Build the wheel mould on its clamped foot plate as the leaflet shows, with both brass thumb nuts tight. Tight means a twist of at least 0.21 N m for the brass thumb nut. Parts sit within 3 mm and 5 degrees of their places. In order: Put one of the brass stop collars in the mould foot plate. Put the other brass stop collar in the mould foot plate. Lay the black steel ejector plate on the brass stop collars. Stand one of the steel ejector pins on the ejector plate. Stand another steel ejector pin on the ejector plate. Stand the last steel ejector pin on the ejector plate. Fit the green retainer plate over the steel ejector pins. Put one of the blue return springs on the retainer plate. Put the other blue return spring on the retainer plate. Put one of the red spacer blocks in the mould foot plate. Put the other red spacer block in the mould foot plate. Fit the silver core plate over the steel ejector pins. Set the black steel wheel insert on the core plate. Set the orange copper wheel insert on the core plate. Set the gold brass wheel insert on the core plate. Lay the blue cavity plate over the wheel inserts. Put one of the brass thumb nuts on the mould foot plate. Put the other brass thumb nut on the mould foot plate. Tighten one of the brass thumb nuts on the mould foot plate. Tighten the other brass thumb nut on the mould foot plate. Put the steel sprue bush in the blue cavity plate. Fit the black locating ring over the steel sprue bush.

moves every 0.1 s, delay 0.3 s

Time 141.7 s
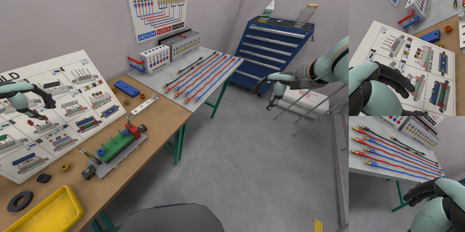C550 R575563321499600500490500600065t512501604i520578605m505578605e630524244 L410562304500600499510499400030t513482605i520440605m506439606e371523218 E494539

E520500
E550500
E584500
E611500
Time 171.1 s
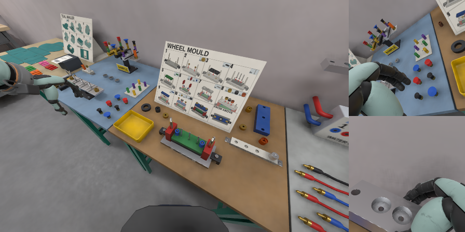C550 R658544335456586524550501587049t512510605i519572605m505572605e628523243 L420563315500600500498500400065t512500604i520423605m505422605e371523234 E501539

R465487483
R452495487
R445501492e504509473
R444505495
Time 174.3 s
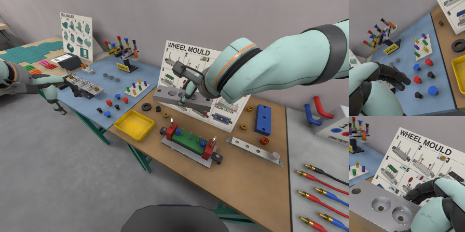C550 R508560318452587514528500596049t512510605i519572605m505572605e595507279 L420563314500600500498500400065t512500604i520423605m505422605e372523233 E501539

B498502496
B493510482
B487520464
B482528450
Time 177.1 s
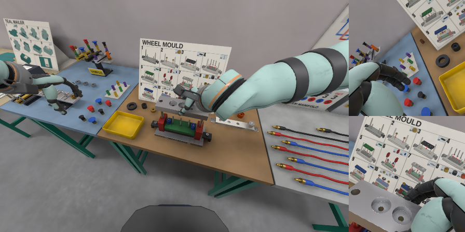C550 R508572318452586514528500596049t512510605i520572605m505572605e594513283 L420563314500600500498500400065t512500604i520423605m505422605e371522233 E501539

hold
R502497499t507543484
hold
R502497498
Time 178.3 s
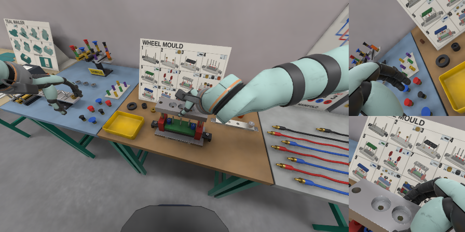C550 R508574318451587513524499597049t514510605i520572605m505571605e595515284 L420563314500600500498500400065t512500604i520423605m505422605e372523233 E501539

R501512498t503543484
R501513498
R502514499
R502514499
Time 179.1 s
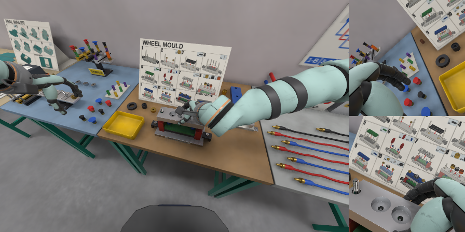C550 R508587318451587513524499597049t514509605i520572605m505571605e593524289 L420563314500600500498500400065t512500604i520423605m505422605e371523233 E501539

R501503499
hold
hold
hold
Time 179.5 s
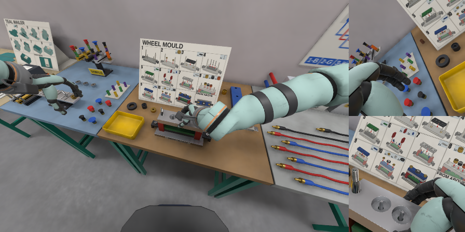C550 R508590318451586513524499597049t514509605i520571605m505571605e593526290 L420563314500600500498500400065t512500604i520423605m505422605e371523233 E501539

R501497499
hold
hold
hold
Rt502543484
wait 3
R501499499t501532492i499484498m500484497
Rt500510499i500495500m500495499
Rt500499500i500501500m500501500
Rt500499500i500501500m500501500
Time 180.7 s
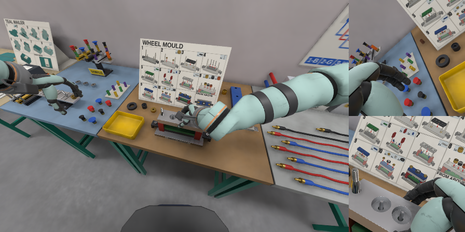C550 R508590318451586513524499597050t513509605i520571605m505571605e593526290 L420563314500600500498500400065t512500604i520423605m505422605e371523233 E501539

Rt500499500i500502500m500502500
R501498498t500499500i500502500m500502500
Rt500495499i500506500m500506500
Rt499491499i500509500m500509500
Rt499494500i500507500m500507500
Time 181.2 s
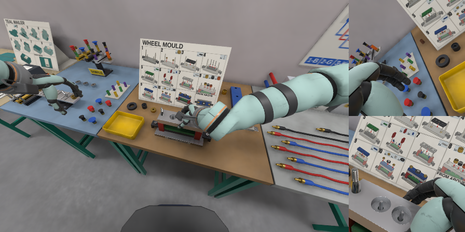C550 R508590318451586513524499597056t514506604i520574605m505574605e593526290 L420563315500600500498500400065t512500604i520423605m505422605e371523233 E501539

Rt499498500i500502500m500502500
R501496499i500498500m500498500 L503500501t500495500i500503500m500504500
R501485499500500499500i500496500m500496500 L511506510t500489500i500509500m500509500
R504474499499499498500 L520512519500501500500t500497500i500501500m500502500
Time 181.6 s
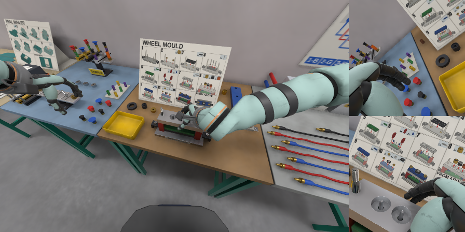C550 R508590318451586513524499597070t513499604i520582605m505581605e593526290 L420563315500600500498500400065t512500604i520423605m505422605e371523233 E501539

R513470499499498496500i500498500 L526517526500502500500t501486500i499506500m500506500
R524472497499497494500 L531520531t500498500i500502500m500502500
R536475496498496492500 L534520532501502501500t500495500i500505500m500505500
R544479495498496492500 L534520531501502501500i500505500m500505500
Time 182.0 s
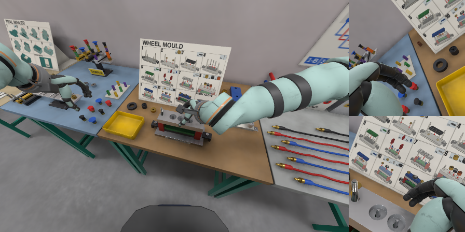C550 R510582318453588512523499597065t512500604i520578605m505578605e594522288 L426567321501600500497500400053t512493604i520427605m505427605e371532244 E501539

R548483494498496491500 L533521530501502500500t501488498i500506499m500506499
R548486494498496490500 L532522531501502500500t502472493i499514498m500513497
R548488495498496491500 L531522532501502500500t500495500i500503500m500503500
R548490496498496491500 L530523531t499509502i500497501m500497501
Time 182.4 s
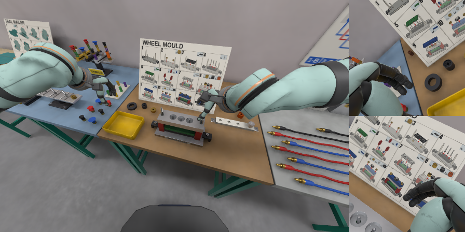C550 R526573317463593507518499598065t512500604i520578605m505578605e607515275 L439577335500600499495499400042t513488604i520433605m505433605e378547266 E501539

R549491495498496490500 L530524530502502500500
R549491494499496490500 L527524527502502500500
R548491495499497490500 L519521519
R548491495499497490500 L511517511501501500500
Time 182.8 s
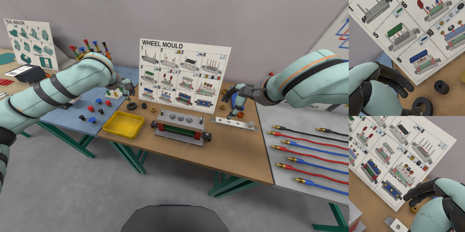C550 R550568314478597502510500599065t512500604i520578605m505578605e623516253 L455589351500600499491499400035t513483604i520435606m505435605e394560283 E501539

R547491494499496490500 L504510504
R545491495499496491500 L500502500
R537492495500497492500
R527494496500498494500
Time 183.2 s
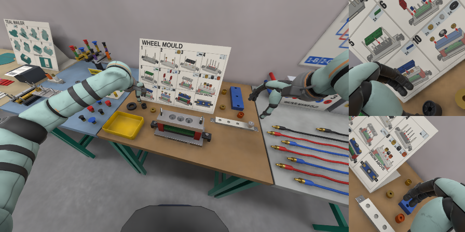C550 R569565313490599501505500600065t512500604i520578605m505578605e628520240 L461597357499600499490499401040t512487605i520434606m505434605e401564287 E501539

R514497498
hold
R499498500500500499500
R499498499
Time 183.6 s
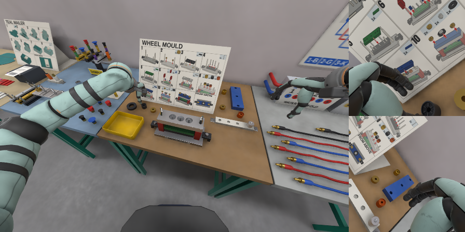C550 R585563311499600500501500600065t512500604i520578605m505578605e631523229 L461597358500600500490500401040t512487605i520434606m505434605e401565288 E501539

L499501499
L499512499
L499522499
L498522499
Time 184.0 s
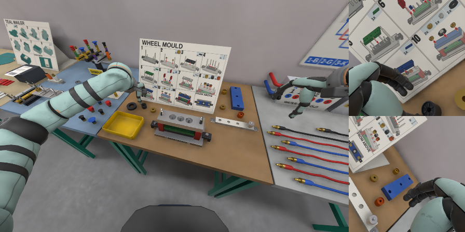C550 R585563311500600500501500600065t512500604i520578605m505578605e631523229 L460597358500600500490500401040t512487605i520434606m505434605e401565287 E501539

L499516499501500499500
L500508498
L500501498500500500500
hold
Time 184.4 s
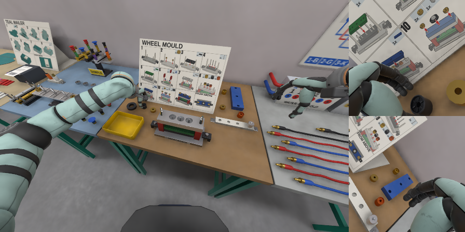C550 R585563311500600500501500600065t512500604i520578605m505578605e631523229 L460606358500600500490500401040t512487605i520434606m505434605e401569286 E501539

Lt500494500i500504500m500503500
Lt500493500i500506500m500505500
Lt500493500
Lt500494499i500506499m500505500
Lt500494500i500506500m500505500
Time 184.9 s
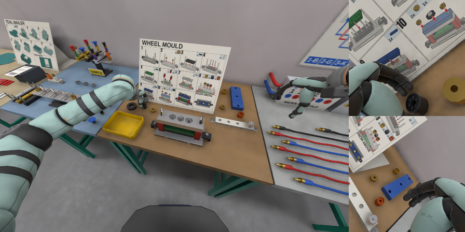C550 R585563311500600500501500600065t512500604i520578605m505578605e631523229 L460607358500600500490500401039t512486605i520435606m505434605e401571286 E501539

Li500505500
Lt500501500i500502500m500505500
Li500499499m500505500
Lt500497499i500502499m501500500
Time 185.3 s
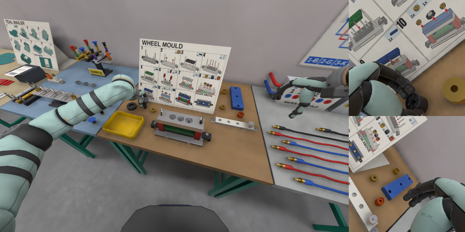C550 R585563311500600500501500600065t512500604i520578605m505578605e631523229 L460607358500600500490500401024t512478605i520442605m505441605e401571286 E501539

Lt501488497i500505499m500501499
Lt502483496i499507499m500503498
Lt501487497i499506499
L500495499i499508498m500505498
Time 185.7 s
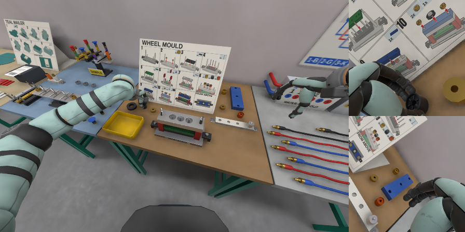C550 R585563311500600500501500600065t512500604i520578605m505578605e631523229 L460607358500600500490500401023t512479605i520443605m505444606e401571286 E501539

L501483498t501488497
L503469495
L510459490
L517456485t502486496i498509498m500506498
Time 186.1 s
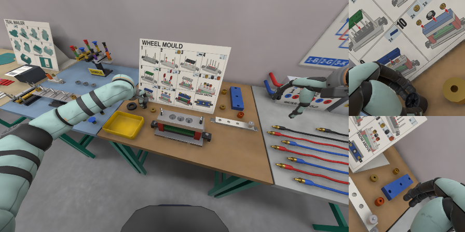C550 R585563311500600500501500600065t512500604i520578605m505578605e631523229 L460607358500600500490500401020t512476604i520443605m505443605e401570286 E501539

L523459480t503484495
L528463476t503483495m500507498
L531467474i499510497
L532471472
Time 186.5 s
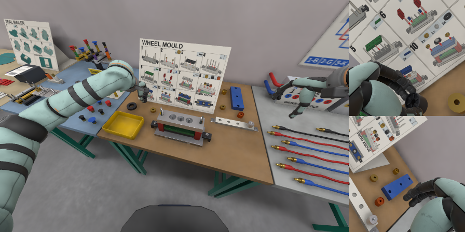C550 R585563311500600500501500600065t512500604i520578605m505578605e631523229 L466589353500600500490500401020t512476604i520444605m505443605e403560290 E501539

L534473470
L535476469
L536479468
L536483468
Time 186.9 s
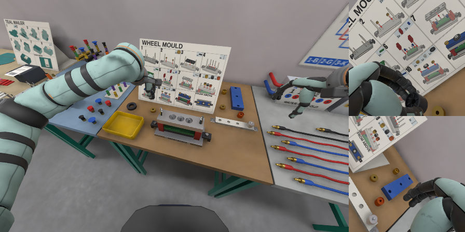C550 R585563311500600500501500600065t512500604i520578605m505578605e631523229 L480576341500600501490501400019t513476604i521444605m505444605e410550295 E501539

L534490470
L531497473
L524508478
R498498499 L517518483
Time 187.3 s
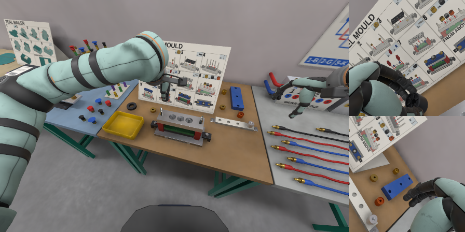C550 R585563311500600500501500600065t512500604i520578605m505578605e631523229 L496568328500600501490501400019t513476604i521444605m506444605e422539299 E501539

L510523489e510519504
L504522495500500499500
L500513498
hold
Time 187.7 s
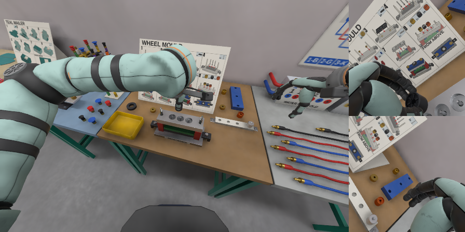C550 R585563311500600500501500600065t512500604i520578605m505578605e630523229 L506574319500600500490500400019t513476604i521444605m506444605e429540301 E501539

hold
hold
L498501498500500498500
L498504498499500496500
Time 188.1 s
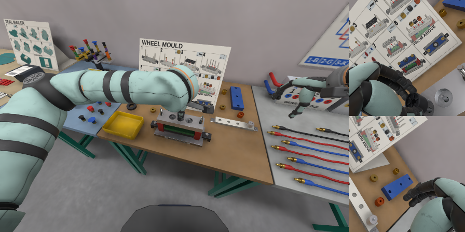C550 R585563311500600500501500600065t512500604i520578605m505578605e631523229 L507579319500600500490500400019t513476604i521444605m506444605e430543301 E501539

L498505498
L498505498
L499506499
L500506499
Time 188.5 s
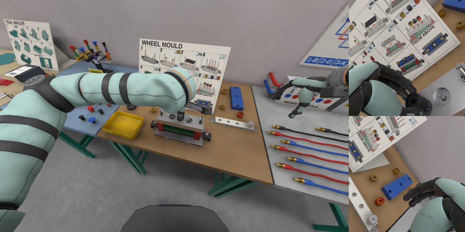C550 R585563311500600500501500600065t512500604i520578605m505578605e630523229 L506581318504600499490500400019t513476604i521444605m506444605e428546301 E501539

L499505499
L499505499
Lt504484495
hold
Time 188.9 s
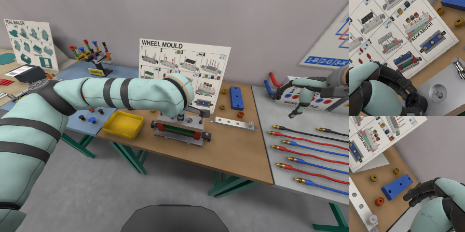C550 R585563311500600500501500600065t512500604i520578605m505578605e630523229 L506584318504600499490500400019t513476604i521444605m506444605e428547301 E501539

hold
L499500499t502488497i498508498m500505498
Lt500496499i499503499m500501499
Lt499500500i500499500m500499500
